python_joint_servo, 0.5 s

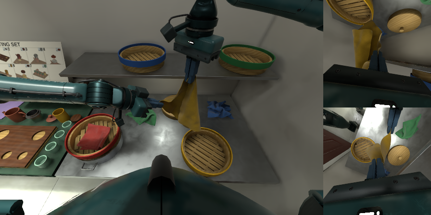R joints 114 28 -91 97 112 -98 117, 431 -87 412, 1 0 -100, 74 67 1, 2. L joints 99 47 -111 125 50 -23 41, 437 9 294, 40 -74 -54, 89 45 4, 2. Torso joints 483. Base. Head 0 46. Camera 110 0 612, 70 0 -72, 0 -100 0
right.servo_j([1.983, 0.495, -1.581, 1.684, 1.951, -1.705, 2.049])
right.gripper.move(0.002)
left.servo_j([1.735, 0.812, -1.941, 2.187, 0.870, -0.398, 0.722])
left.gripper.move(0.002)
torso.move(0.483)
base.move(0.000, 0.000, 0.000)
head.move(-0.001, 0.800)

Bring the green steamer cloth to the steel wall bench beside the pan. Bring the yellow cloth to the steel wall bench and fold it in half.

right.servo_j([1.928, 0.516, -1.587, 1.790, 1.911, -1.654, 1.791])
right.gripper.move(0.004)
left.servo_j([2.008, 0.787, -2.163, 2.159, 1.591, -0.392, 0.100])
left.gripper.move(0.000)
head.move(0.002, 0.798)
